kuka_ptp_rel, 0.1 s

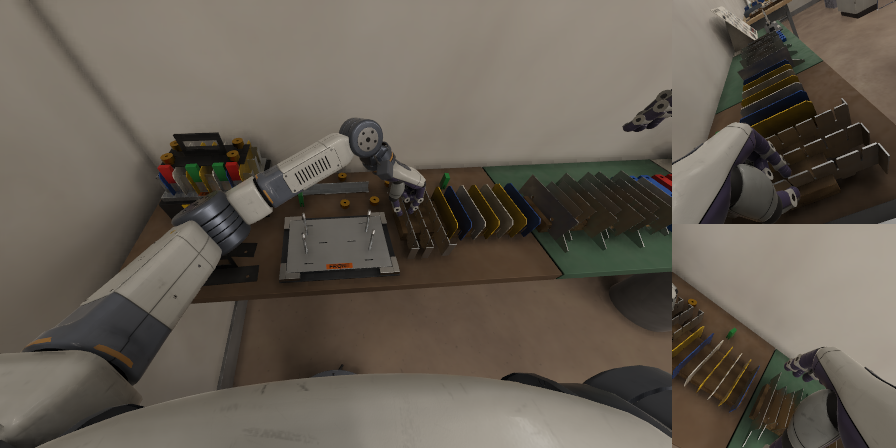R joints -42 84 90 109 92 -100 13, 378 -499 299, 0 0 -100, 100 0 0, 96, tips 15 -12 123, 21 106 124, 4 106 125, -13 107 122, -28 104 102. L joints 69 -1 -66 73 85 -69 -15, 491 -203 57, -20 -10 -98, -11 99 -8, 4, tips 15 -33 124, 15 -61 125, 6 -44 74, -10 -40 66, -21 -39 60. Torso joints 621. Base. Head -4 52. Camera 126 -5 476, 62 -4 -78, -7 -100 0

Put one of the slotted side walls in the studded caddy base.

L: PTP_REL {A1 -0.11, A2 0.10, A3 -0.03, A4 0.08, A5 -0.02, A6 0.05, A7 -0.05}
L: GRIP(0.0)
L: SET_thumb({thumb_x 0.0, thumb_y -4.0, thumb_z 0.0})
L: SET_index({index_x 1.0, index_y 3.0, index_z 0.0})
